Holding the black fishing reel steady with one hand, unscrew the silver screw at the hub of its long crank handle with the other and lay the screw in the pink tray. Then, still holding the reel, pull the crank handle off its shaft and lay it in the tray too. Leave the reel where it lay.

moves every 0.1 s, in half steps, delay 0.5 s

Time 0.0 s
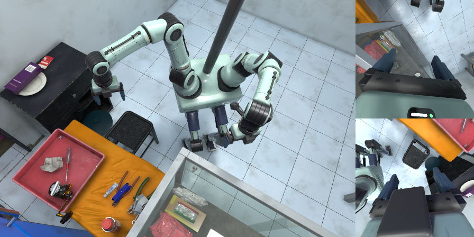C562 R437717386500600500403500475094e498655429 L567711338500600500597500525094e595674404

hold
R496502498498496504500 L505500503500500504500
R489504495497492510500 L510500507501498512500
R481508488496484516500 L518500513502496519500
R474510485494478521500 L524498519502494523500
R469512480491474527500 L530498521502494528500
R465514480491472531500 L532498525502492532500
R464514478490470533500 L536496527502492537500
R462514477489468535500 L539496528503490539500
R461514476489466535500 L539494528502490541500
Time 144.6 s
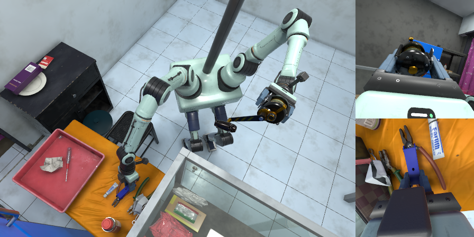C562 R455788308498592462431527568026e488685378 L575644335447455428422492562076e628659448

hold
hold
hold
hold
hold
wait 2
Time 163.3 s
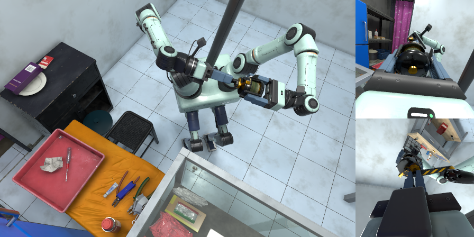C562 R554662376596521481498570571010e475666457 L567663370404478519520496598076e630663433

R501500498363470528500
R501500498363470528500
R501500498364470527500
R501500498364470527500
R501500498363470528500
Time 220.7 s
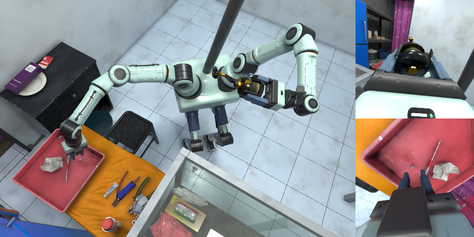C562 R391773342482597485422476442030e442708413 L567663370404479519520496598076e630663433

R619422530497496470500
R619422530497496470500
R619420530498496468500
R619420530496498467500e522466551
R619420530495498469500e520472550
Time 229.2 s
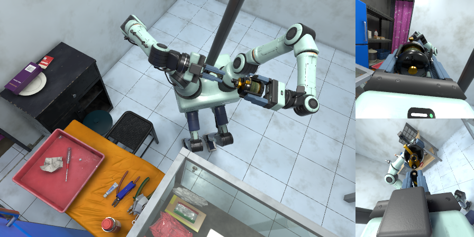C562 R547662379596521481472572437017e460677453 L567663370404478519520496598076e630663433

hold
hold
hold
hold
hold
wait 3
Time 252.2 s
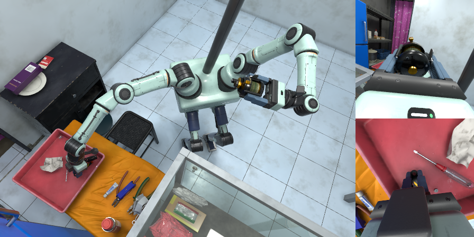C562 R390789324477594476427500568017e447718396 L567663370404478519520496598076e630663433

R500500500499500502500
hold
hold
hold
hold
hold
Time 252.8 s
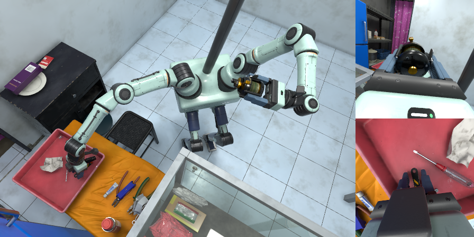C562 R390789323477594476428500569034e447718396 L567663370404478519520496598076e630663433

hold
hold
hold
hold
hold
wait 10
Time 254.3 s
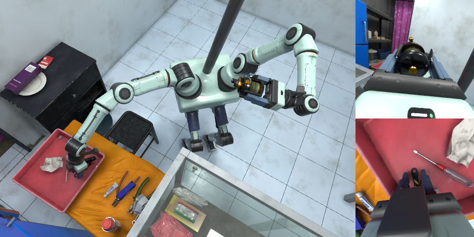C562 R390789323477594476427500569034e447717397 L567663370404478519520496598076e630663433

hold
hold
hold
hold
hold
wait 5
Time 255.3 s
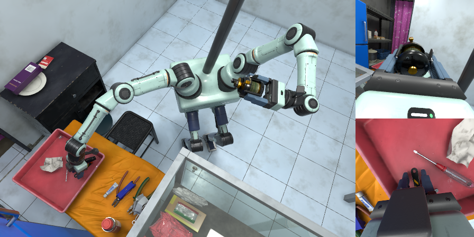C562 R390789323477594476427500569034e447717397 L567663370404478519520496598076e630663433

hold
hold
hold
hold
hold
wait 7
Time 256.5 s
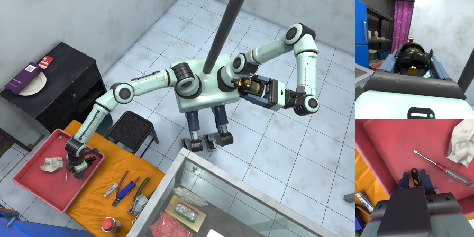C562 R390789324477594476427500569034e447717397 L567663370404478519520496598076e630663433

hold
hold
hold
hold
hold
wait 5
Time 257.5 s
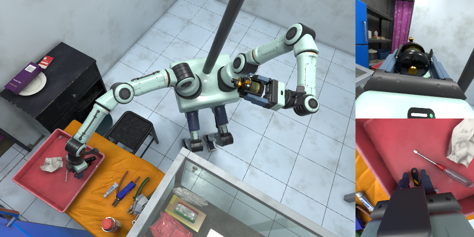C562 R390789323477594476427500569034e447717397 L567663370404478519520496598076e630663433

hold
hold
hold
hold
hold
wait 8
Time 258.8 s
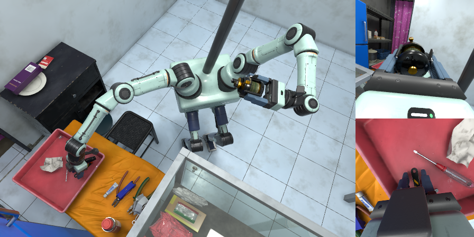C562 R390789323477594476427500569034e447717397 L567663370404478519520496598076e630663433

hold
hold
hold
hold
hold
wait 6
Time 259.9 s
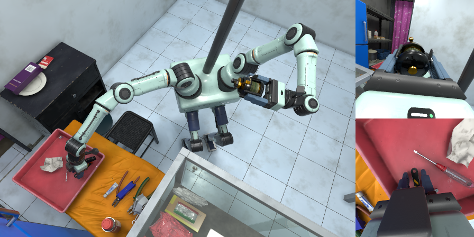C562 R390789324477594476427500569034e447717397 L567663370404478519520496598076e630663433

hold
hold
hold
hold
hold
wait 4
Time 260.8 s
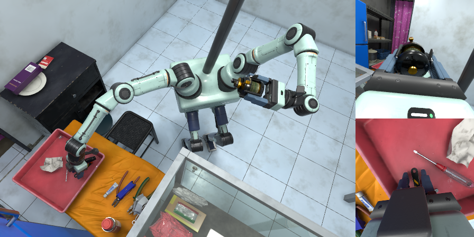C562 R390789323477594476427500569034e447717397 L567663370404478519520496598076e630663433

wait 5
R500478500 L495498502498500499500
R500456500 L490500502497500496500
R500428500 L485500504496500494500
R500412500 L483500503496500494500
R510394503498498499500 L480500504495498491500
R520382505496494496500 L480500504494498490500
R540378513490488493500 L478500505495498488500
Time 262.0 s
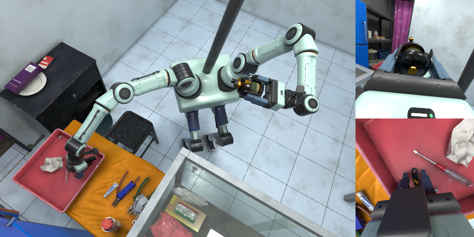C562 R390787323477594476427500569034e447717397 L567663371404479519520496598076e630663433

R555378520487484491500 L475500505495498488500
R570382526483480489500 L473500505493498488500
R577384529483478489500 L471500506491498487500
R582386529481476488500 L469502505492498485500
R582386529481476488500 L468502506492498485500
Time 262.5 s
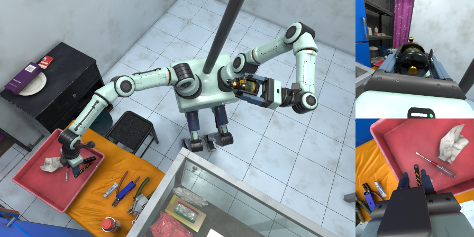C562 R391767324478594474426502568034e449708399 L563663371403486519519498598076e629663434

R582386529479476488500 L466502506493498483500
R582386529479478488500 L466502506491498482500
R582384529479478488500 L464502505491498482500
R582384529481476488500 L464502505491498482500
R583384530481476488500 L464502505491498482500
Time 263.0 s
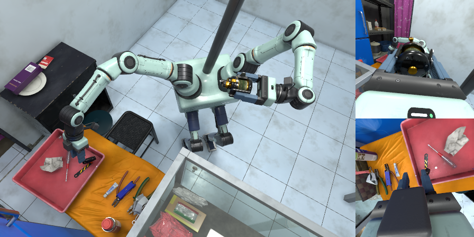C562 R406742329489591460418514555034e453688414 L557664372402497518518501598076e628662435

R582382532481476488500 L466502506491498482500
R582382532479476488500 L466502506491498482500
R580382533479476488500e506494556 L466502506491498482500
R580382533479476488500e502500550 L464502505491498482500
R580380533479478488500 L466502506490498484500
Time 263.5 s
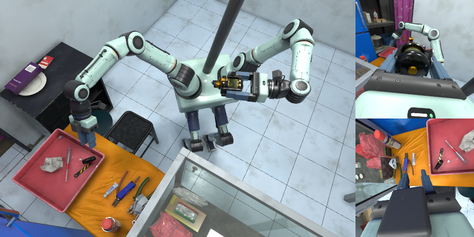C562 R423719336504585447412528538034e460675428 L550665373402511517517505598076e627661436

R580380533479478488500 L466502506490498484500
R582380534479478488500 L466502506490498484500
R581380535479476488500 L467500504491496482500
R581382535479476488500 L466500506491498482500
R579382535479476488500 L466500506491498482500
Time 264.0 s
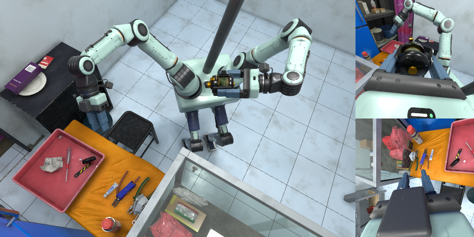C562 R440695342520576438410539519034e463672440 L542666374404526514517509598076e625661435

R580382533481476488500 L467502504491498482500
R582382534481478488500 L467502504491498482500
R583382534481476488500 L467500504491498482500
R582384536481478488500 L467500504490498484500
R582388541481478488500 L469500505490498484500
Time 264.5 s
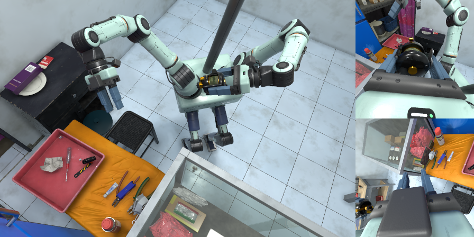C562 R455672348535565433412547500034e465671445 L536666375408538511517513598076e623660434

R587402554488480488500 L469500505490498484500
R590424571497484487500 L471500506490498484500
R585466589511490487500 L471500504492498485500
R580504604524496487500 L474500503491496487500
R570540611534502490500e505516594 L476500504493498488500
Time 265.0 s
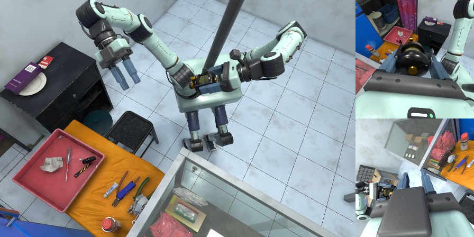C562 R474645356552551432418552477034e468669443 L528667376414551506518518597076e619660431

R562562613540506491500e507522599 L478498505493498488500
R555572610541508494500 L480500504495498488500
R551574599539508493500 L481500502495498491500
R553570564531506495500 L484500501495498491500
R554566527521504497500 L486498502495500493500
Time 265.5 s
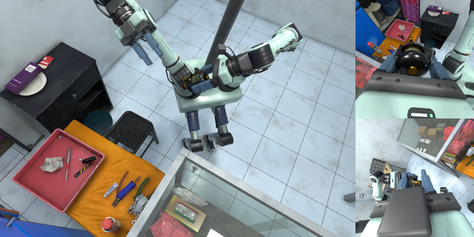C562 R491635373562549438425561473034e472667448 L522667377421561501519522596076e614660428

R549556495 L487498503496500494500
R539544484 L490500502496500494500
R525528486 L493498501
hold
hold
